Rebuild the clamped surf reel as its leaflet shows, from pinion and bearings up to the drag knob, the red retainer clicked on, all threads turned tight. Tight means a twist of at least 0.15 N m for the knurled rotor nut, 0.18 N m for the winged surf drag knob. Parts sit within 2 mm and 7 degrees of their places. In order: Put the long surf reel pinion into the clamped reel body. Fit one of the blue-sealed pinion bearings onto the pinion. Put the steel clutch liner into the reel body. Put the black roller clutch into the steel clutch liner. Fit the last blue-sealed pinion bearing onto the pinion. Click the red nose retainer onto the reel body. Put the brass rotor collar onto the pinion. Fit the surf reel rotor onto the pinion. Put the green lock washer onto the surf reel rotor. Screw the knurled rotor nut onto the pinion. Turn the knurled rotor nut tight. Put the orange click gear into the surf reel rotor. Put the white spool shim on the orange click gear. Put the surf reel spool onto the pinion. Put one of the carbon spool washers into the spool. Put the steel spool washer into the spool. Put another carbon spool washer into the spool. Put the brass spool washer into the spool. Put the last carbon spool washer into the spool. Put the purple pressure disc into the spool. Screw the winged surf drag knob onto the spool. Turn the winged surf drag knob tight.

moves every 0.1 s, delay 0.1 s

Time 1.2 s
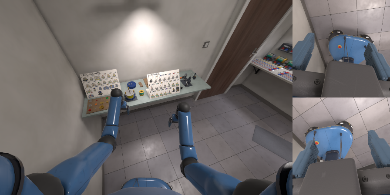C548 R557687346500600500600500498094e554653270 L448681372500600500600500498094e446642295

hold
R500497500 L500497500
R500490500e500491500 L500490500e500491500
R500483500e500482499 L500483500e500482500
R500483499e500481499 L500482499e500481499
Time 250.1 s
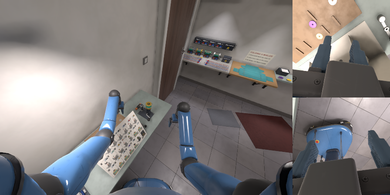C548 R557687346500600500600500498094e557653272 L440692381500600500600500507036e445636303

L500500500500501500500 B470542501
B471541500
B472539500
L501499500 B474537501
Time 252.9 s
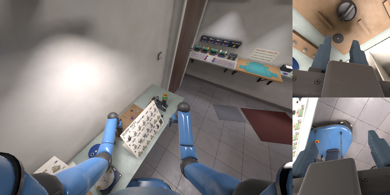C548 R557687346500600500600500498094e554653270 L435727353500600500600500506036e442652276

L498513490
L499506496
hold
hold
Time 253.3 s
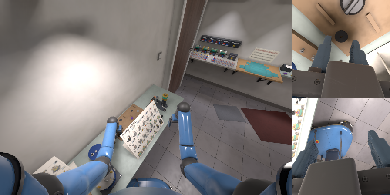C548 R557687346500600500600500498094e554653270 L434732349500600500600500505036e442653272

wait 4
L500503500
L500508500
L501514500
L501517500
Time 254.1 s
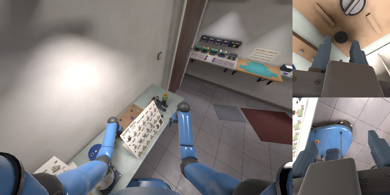C548 R557687346500600500600500498094e554653270 L434734349500600499600500505036e442653273

L500513499
L500507499
L500503500
hold
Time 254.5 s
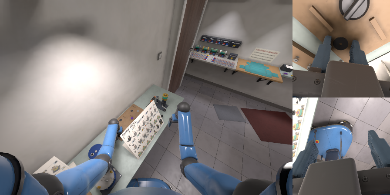C548 R557687346500600500600500498094e554653270 L435740348500600499600500505036e442652274

hold
hold
L500500500500500500484
hold
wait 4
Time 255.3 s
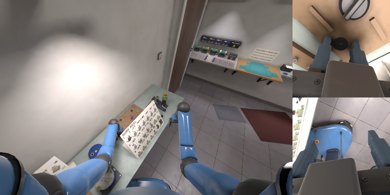C548 R557687346500600500600500498094e554653270 L435740349500600500600500505036e442652275

hold
hold
hold
hold
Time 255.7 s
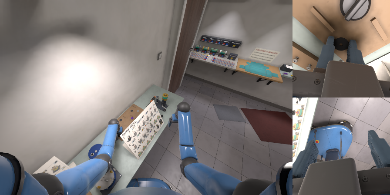C548 R557687346500600500600500498094e554653270 L435740349500600500600500505026e442652275

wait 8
L500501500
hold
hold
L500496499
L500490500
L499483502
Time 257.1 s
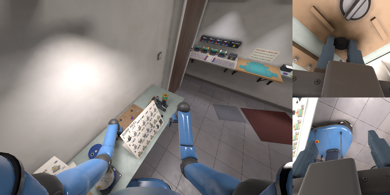C548 R557687346500600500600500498094e554653270 L435739349500600500600500505026e442652274

L499477504
L498474510500499500500
L498474517
L496474525500499500500
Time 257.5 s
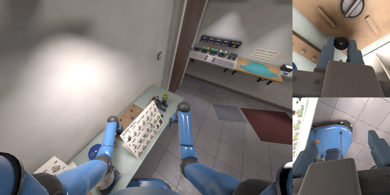C548 R557687346500600500600500498094e554653270 L434730351500600500600500506026e442653274

L495474531500498500500
L496478531
L496482528
L497487519
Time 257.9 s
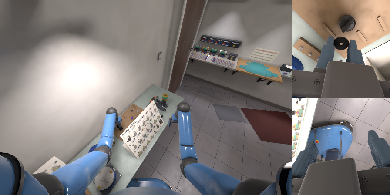C548 R557687346500600500600500498094e554653270 L432719363500600500600500508026e440647285

L498492511
L500496505
hold
L500500499
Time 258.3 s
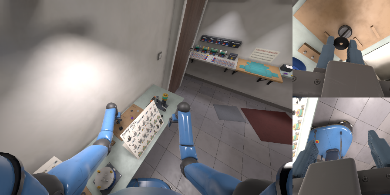C548 R557687346500600500600500498094e554653270 L431715370500600500600500508026e440644291

hold
B501499500
L500500500 B503497500
B506494500
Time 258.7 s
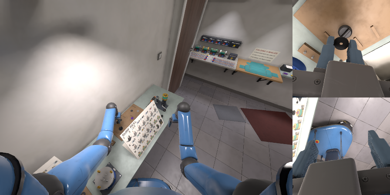C548 R557687346500600500600500498094e554653270 L432715370500600500600500508026e440644291

B509491500
B513487500
B518483500
B522480500
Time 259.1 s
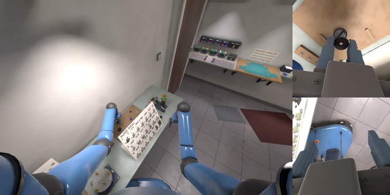C548 R558686346500600500600500498094e555653271 L432715370500600500600500508026e440644292

B524477500
B526474500
B528472500
B531470501
